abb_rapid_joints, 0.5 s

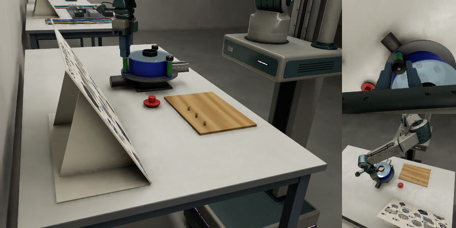R joints -29 69 -71 99 71 70 156, 574 -134 132, -1 0 -100, -63 -78 1, 26. Torso joints 613. Base. Camera 897 981 431, -38 -82 -42, -92 40 4
MoveAbsJ [-29.3,69.5,-71.4,98.6,70.5,69.9,156.4], vmax, fine, tool0;
g_MoveTo 25.7;
Set_torso [613.5];
Set_base [0.0,0.0,0.0];

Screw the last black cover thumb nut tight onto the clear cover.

MoveAbsJ [-29.3,69.4,-71.3,98.7,70.5,69.8,156.9], vmax, fine, tool0;
g_MoveTo 40.7;
